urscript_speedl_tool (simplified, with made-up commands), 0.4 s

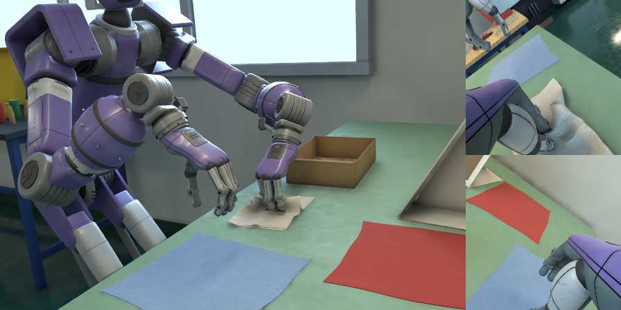R -62 315 840, 0 100 0, 83 -1 -56, 50, tips 15 14 124, 21 79 125, 4 80 125, -13 80 122. L 54 412 1055, 0 100 0, 52 0 86, 0, tips 15 -37 125, 21 -50 126, 4 -51 125, -13 -47 122. Base. Camera 1228, -2 27 96, 100 8 0

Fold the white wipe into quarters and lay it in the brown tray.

right: speedl(in_tool([0.000, 0.000, 0.000, 0.00, 0.00, 0.00]), a=5)
right: rq_move(122)
right: set_thumb([0.000, 0.000, 0.000])
right: set_index([0.000, 0.000, 0.000])
right: set_middle([0.000, 0.000, 0.000])
right: set_ring([0.000, 0.000, 0.000])
left: speedl(in_tool([-0.001, -0.001, -0.039, 0.00, 0.00, 0.00]), a=5)
left: rq_move(255)
left: set_thumb([0.000, 0.000, 0.000])
left: set_index([0.000, 0.000, 0.000])
left: set_middle([0.000, 0.000, 0.000])
left: set_ring([0.000, 0.000, 0.000])
set_base([0.000, 0.000, 0.000])
